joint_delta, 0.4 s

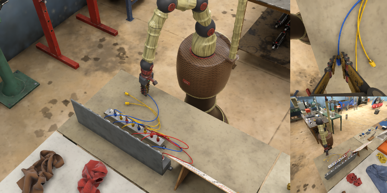R joints 17 18 41 106 -22 14 94, 451 -152 36, 1 -10 -99, 100 1 1, 17. Torso joints 279. Base. Camera 1506 978 1792, -44 -48 -76, -69 72 -6

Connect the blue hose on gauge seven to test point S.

R583519373495858656152483 B500500500
